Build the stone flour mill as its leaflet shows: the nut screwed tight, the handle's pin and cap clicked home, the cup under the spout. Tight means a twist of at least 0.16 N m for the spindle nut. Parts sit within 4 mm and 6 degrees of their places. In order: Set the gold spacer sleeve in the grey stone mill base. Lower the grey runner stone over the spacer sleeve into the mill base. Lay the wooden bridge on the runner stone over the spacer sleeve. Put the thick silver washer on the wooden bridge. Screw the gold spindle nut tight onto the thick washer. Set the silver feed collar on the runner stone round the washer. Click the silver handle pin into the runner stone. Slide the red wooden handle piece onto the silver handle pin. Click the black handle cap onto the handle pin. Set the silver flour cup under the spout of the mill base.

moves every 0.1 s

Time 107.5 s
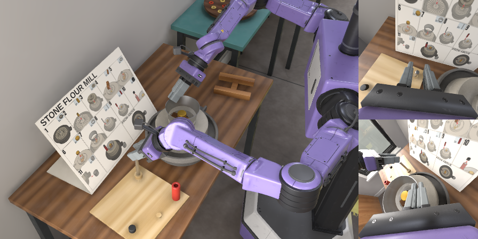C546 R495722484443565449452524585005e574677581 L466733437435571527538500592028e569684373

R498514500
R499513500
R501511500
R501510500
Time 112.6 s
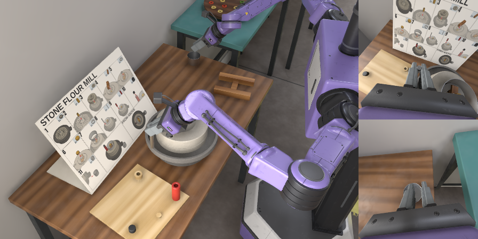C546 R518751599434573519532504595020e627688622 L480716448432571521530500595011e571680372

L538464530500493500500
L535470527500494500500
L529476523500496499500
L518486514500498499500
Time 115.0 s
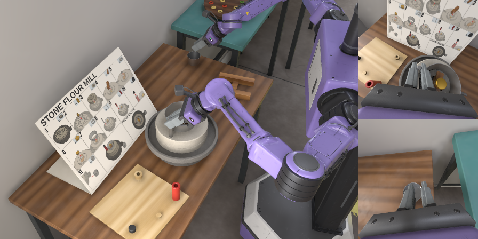C546 R518751599434572519532504595020e627688622 L493722459432571515523501597010e568677375

L497512499500500497500
hold
hold
L498508499500500498500
L499505499500500499500
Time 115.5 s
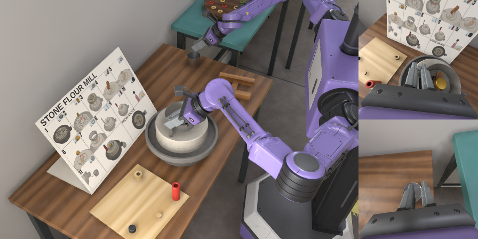C546 R518751599434572519532504595020e627688622 L493723459432572516523500597011e568678375

L500501499500500501500
L501497499
L500497499501499501500
hold
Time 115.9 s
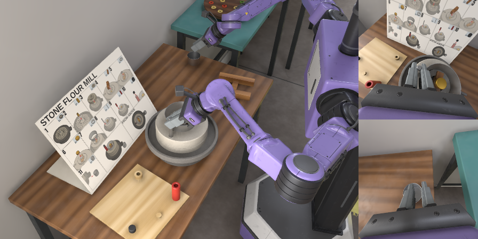C546 R518751599434573519532504595020e627688622 L493722459432571516523500597011e568678375

L500496499500500501500
hold
hold
L500497500500500501513
hold
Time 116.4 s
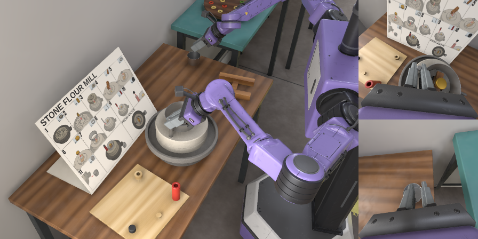C546 R517751599434573519532504595020e627688622 L492722458431571517523499597019e569678375

L501498500
hold
L500498500
L500486500
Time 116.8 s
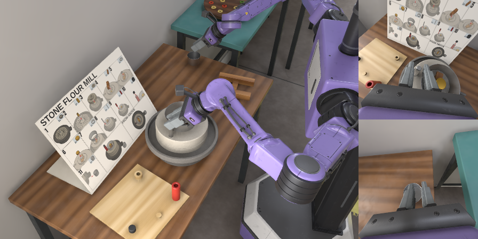C546 R518751599434573519532504595020e627688622 L493721458431571516523500597024e569678375

L501472499
L501464496500499500500e503494500
L501466492500498500500
L501475484500496500500
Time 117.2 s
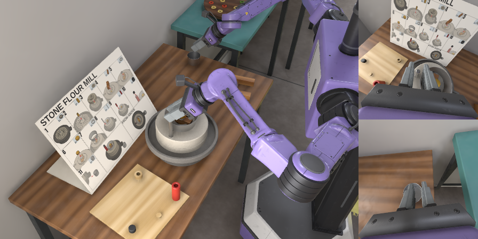C546 R518751599434573519532504595020e627688622 L493710457431570516522500598024e570676374

L502488474500495499500
L503504463500493499500
L504517455499491499515
L505528452499490499500
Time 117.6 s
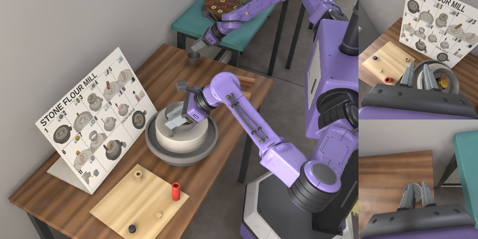C546 R518751599434573519532504595020e627688622 L494710445430571510514500599029e576679369

L505534453500489499500
L505539455500490498500
L504542457500490498500
L504545460500489498500
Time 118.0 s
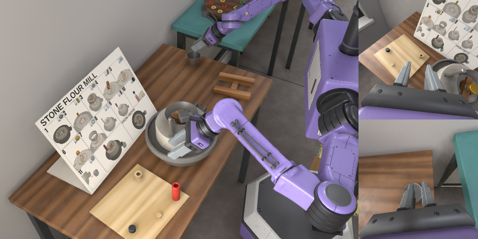C546 R518751599434573519532504595020e627688622 L495723428431572501501499600039e586689363

L504546464500489499500
L503543473499491499500
L503537481499493499500
L501523491
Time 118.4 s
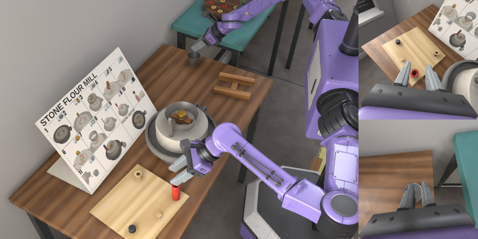C546 R518751599434573519532504595020e627688622 L496739417432573493489500599039e591694361

L501511496
hold
hold
hold
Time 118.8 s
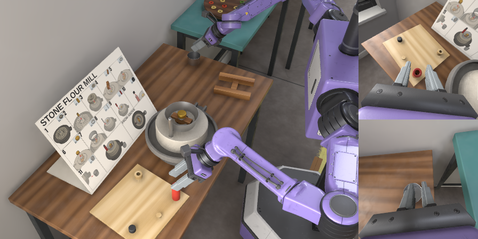C546 R518751599434573519532504595020e627688622 L497742416433574492488500599039e592695361

L500509501
L500518502
L501526502
L500525501
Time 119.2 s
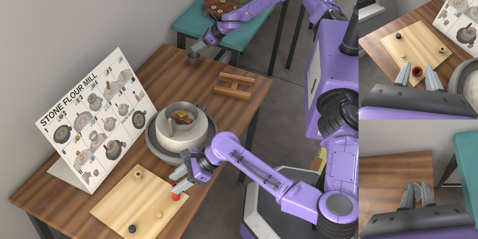C546 R518751599434573519532504595020e627688622 L497748417433574492488500599039e591694361

L500517500
hold
hold
L501500500500500500461
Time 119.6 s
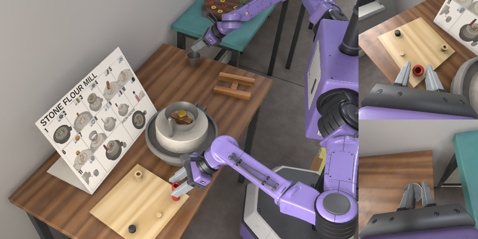C546 R518751599434573519532504595020e627688622 L497751417433574492488500599038e590694361

hold
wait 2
L500498500
L500485501500501500500
L499470503500502500500
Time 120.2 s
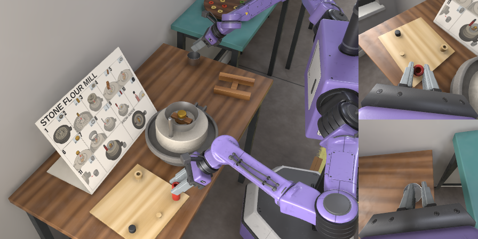C546 R518751599434573519532504595020e627688622 L497750417433574492488500599025e590695361

L499455508500505500500
L499448513500507500500
L498445519500508500500
L497445524500508500500
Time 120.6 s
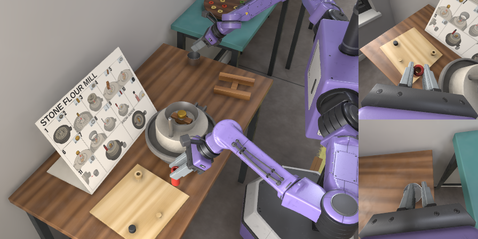C546 R518751599434573519532504595020e627688622 L496732421432574497495500600025e591693361

L496447529500509500500
L496450532500509500500
L496453536500509500500
L495455539500508500500
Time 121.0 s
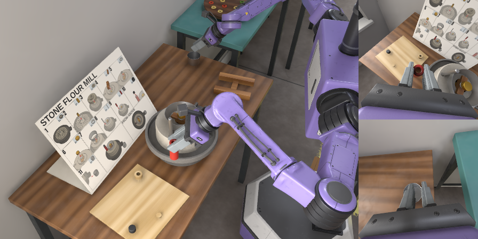C546 R518751599434573520532504595020e627688622 L495714432433574504507500600025e583685364

L495458542501508500500
L495462545501509501500e475473521
L495470545500508501500e475477522
L495479542500507500500
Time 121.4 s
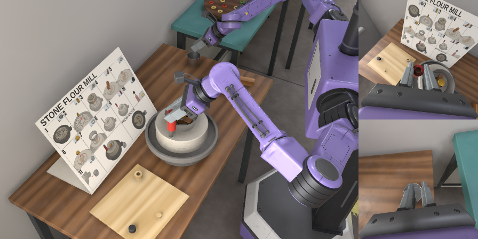C546 R518751599434573520532504595020e627688622 L493700448433573511517500599025e574674372

L496493533500506500500
L497504524
L499508513
L500504505501501500500
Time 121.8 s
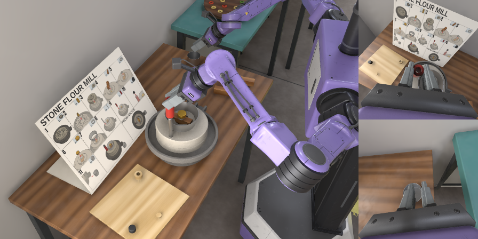C546 R518751599434573519532504595020e627688622 L492699458434574515522500598025e568671377

hold
hold
hold
L499507500
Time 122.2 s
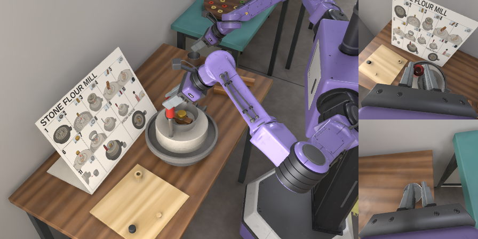C546 R518751599434573519532504595020e627688622 L492699459434574516523500597025e568671377

L499513500
L499519500
L500521500
L501528500
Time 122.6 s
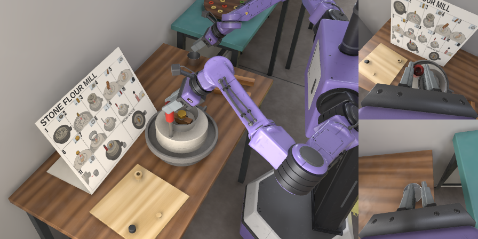C546 R518751599434573519532504595020e627688622 L492705459434574515523500597025e568673377

L501535500
L500538500
L500537500
L500529500
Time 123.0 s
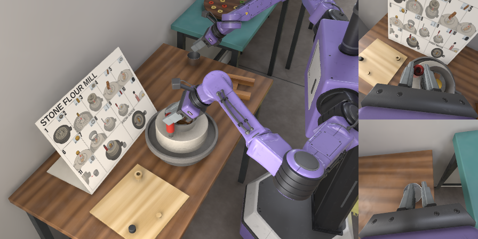C546 R518751599434573519532504595020e627688622 L492718459434574516523500597025e567676376

L501520500
hold
L501504500
hold
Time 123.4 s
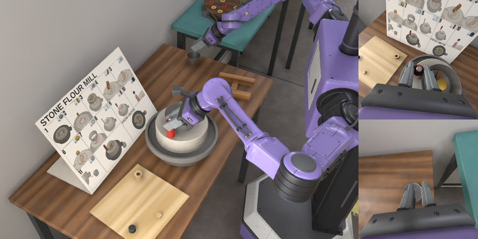C546 R518751599434573519532504595020e627688622 L492723459434573516523500597025e567678376

L500501500500500500500
hold
hold
L500501500500500500511
hold
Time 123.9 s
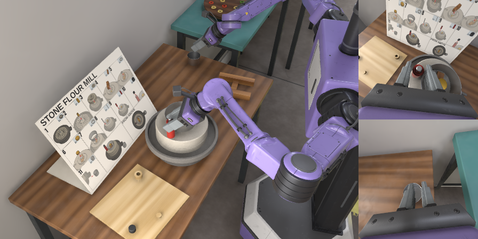C546 R518751599434573519532504595020e627688622 L492723459434573516523500597036e567678376

hold
hold
L500497500
L499484500
L499470499
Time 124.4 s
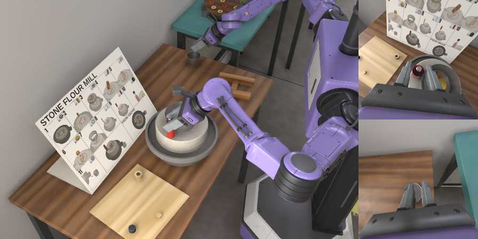C546 R518751599434573519532504595020e627688622 L492722459434573516523500597036e567678376

L498460494500498500500
L496460487500497500500
L491468477500495500500
L486479467500494500500
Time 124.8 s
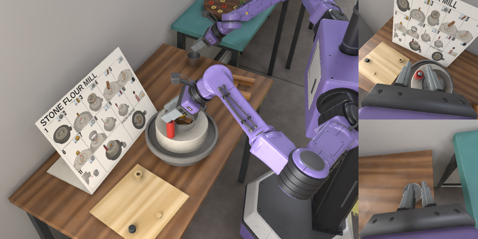C546 R518751599434573519532504595020e627688622 L491709456433573514520500598036e570674375

L482493456500492500500
L479505449500491501497
L478515446500491501500
L479521447499491501500
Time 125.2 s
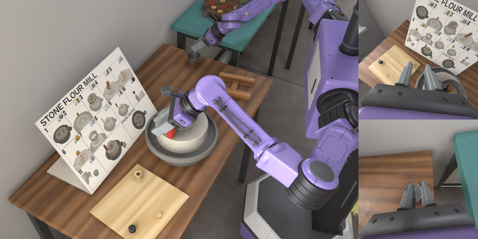C546 R518751599434573519532504595020e627688622 L483708437432573507510499600033e575678370

L479526448499491501500
L480529449499490501500
L481532450500490501500
L481534452500491501500
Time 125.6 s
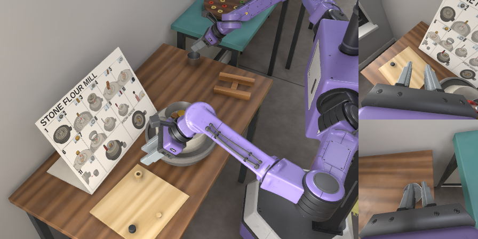C546 R518751599434573519532504595020e627688622 L476718419431572498498500600033e579684367

L482536454500491501500
L483538456500491501500
L484540458500490501500
L485543459499491501500
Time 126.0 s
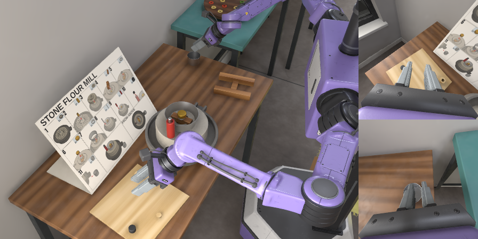C546 R518751599434573519532504595020e627688622 L469732402431571490486500599033e580687366

L486546463499491501500
L488547467500491501500
L491544476500492501500
L494539484500494501500
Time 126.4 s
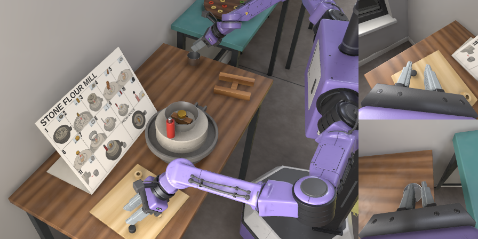C546 R518751599434573519532504595020e627688622 L464749390432571482475500597033e577689367

L497524493
L499511498
hold
hold
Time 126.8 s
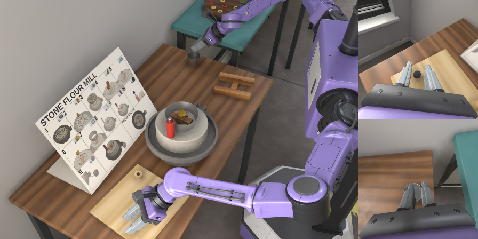C546 R518751599434573519532504595020e627688622 L463755388432570481473500596033e575690368

hold
L501506501
L502513502
L502519502e497507501
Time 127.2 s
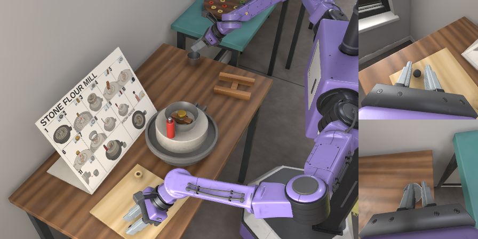C546 R518751599434573519532504595020e627688622 L464758388432570481473500596033e574690369

L501518501
L500513500
hold
hold
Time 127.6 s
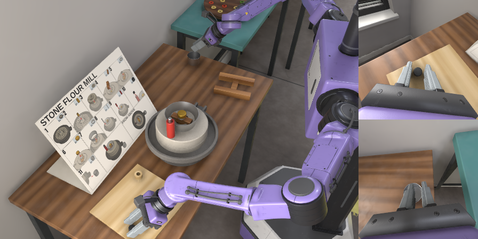C546 R518751599434573519532504595020e627688622 L464762388432570481473500596033e573692369

hold
L500500500500500500467
hold
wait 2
L501497501
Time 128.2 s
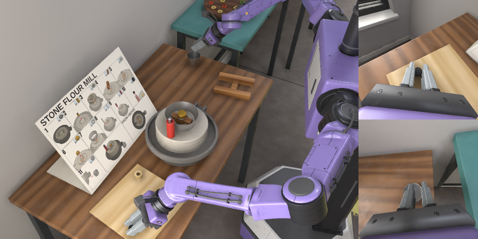C546 R518751599434573519532504595020e627688622 L464762388432570481473500596021e573692369

L503485506500501500500
L505471513500503500500
L510460525500505500500
L513456535500508500500
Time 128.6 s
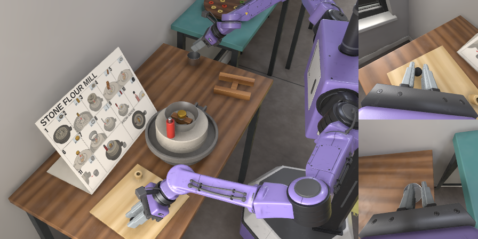C546 R518751599434573519532504595020e627688622 L466754393431570483476500597021e576691368

L516457543500510500500
L517458546500511500500
L518460547500511500500
L518461548500510500500
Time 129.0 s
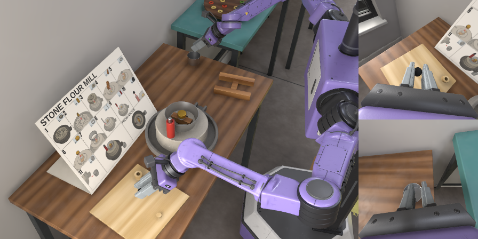C546 R518751599434573519532504595020e627688622 L472738409429570492488500599021e579689366

L518461549500510500500
L519462550500511499500
L520464550500511499500
L520465551500511500500
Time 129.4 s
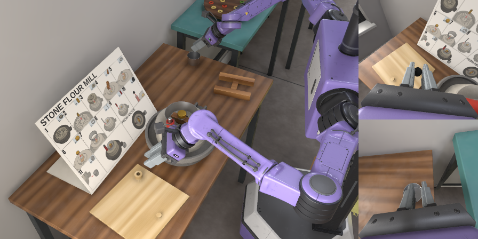C546 R518751599434573519532504595020e627688622 L479724426429570501501500600021e578685367

L520467552500511500500
L520468552501511500500
L520471552501510500500
L520476550500509500500
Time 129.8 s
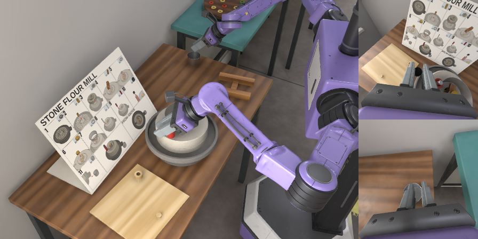C546 R518751599434573519532504595020e627688622 L486713445429570510514500599021e573678371

L517487543500508500500
L513498532500506499500e488495510
L507503518
L503503507
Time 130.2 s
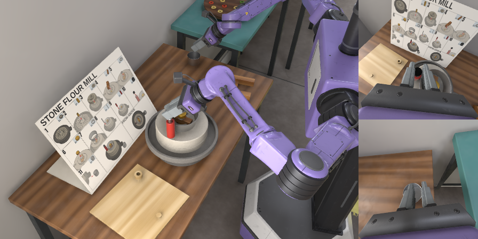C546 R518751599434573519532504595020e627688622 L491710458431571516522500598021e569675375

hold
hold
L501505500
L501511500
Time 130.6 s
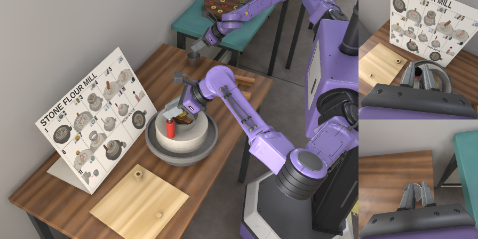C546 R518751599434573519532504595020e627688622 L492711459431571516522500597021e568675375

L500515500
L500515500
L499513500
L499511500500500499500
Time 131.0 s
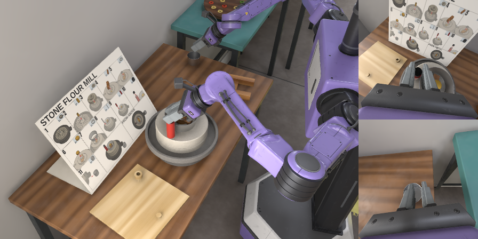C546 R518751599434573519532504595020e627688622 L492716459431570516522500597021e568677375

L498512500
L497515500499500497500
L497516500499500497500
hold
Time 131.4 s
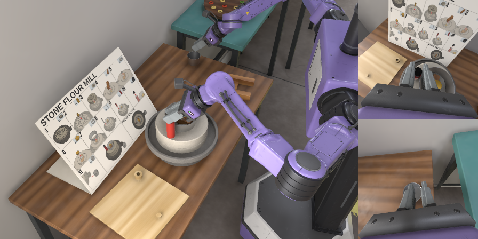C546 R518751599434572519532504595020e627688622 L492716459431570516523500597021e568677376

hold
L498514499
hold
L498513499
L499510499500500498500
L500506499
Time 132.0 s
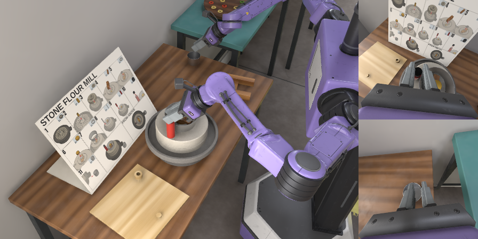C546 R518751599434572519532504595020e627688622 L492716459430570516523500597021e568677375

L500501499500500499500
L501498499
L501497499500500500500
hold
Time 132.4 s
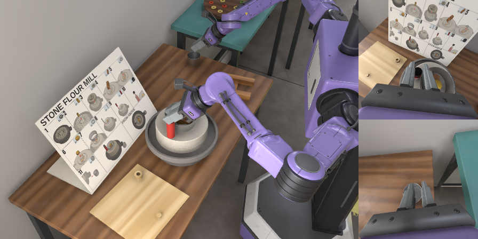C546 R517751599434573519532504595020e627688622 L492716459431570516523500597021e568677375

hold
L501497499500500500510
L500497500500500500509
hold
L501500500
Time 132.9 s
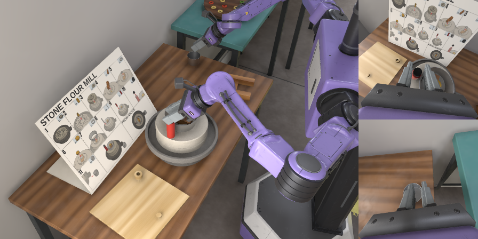C546 R518751599434572519532504595020e627688622 L492715459431570516523500597030e568677375

R500501500 L500498499
R499507502 L500486498
R499513504 L499472496
R499519504 L498467488
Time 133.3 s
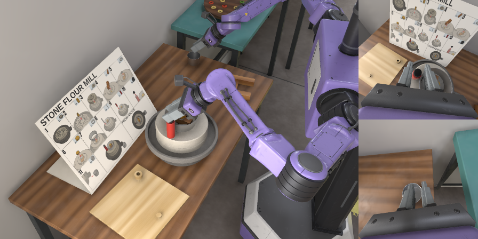C546 R517753600434573519532504595020e627688622 L492711458431570516523500597030e569675375

R500519502 L496471478
R500513500 L493481464
L490491452500500500540
R500501499 L488501444500500500540
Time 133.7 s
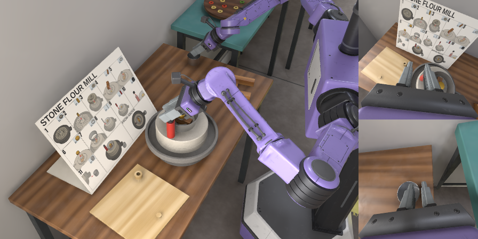C546 R517758600434573519532504595020e625689622 L489702447431570516523500597041e575677370

R500500499500500500493 L488510441500500499540
L488516441500500499524
R500500500500500500495 L488519444
L490518451
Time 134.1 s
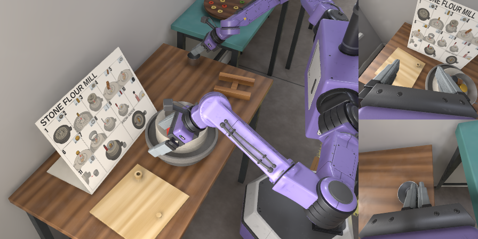C546 R517759600434573519532504595008e625689622 L485707425431571517523499597093e585686363

R500500500500500500497 L492516460
L495511475
hold
hold
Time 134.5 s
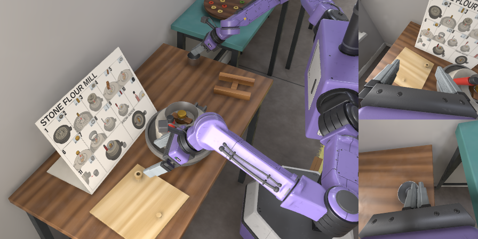C546 R517758600434573519532504595006e625689622 L483711414431571517523500597093e590691361

hold
R501494490500499500500
R501488477500497500500
R502485458500493501500
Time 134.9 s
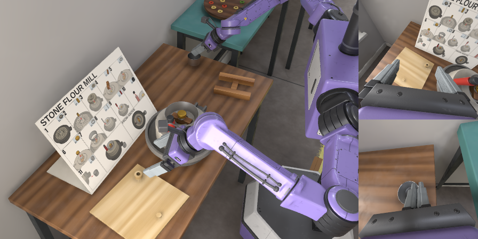C546 R517757597434573518531504595006e625688622 L483711415431571516523500597093e590690361

R502487445500490500500
R503491436500487500500
R503494433500486500500
R504496431500485500500
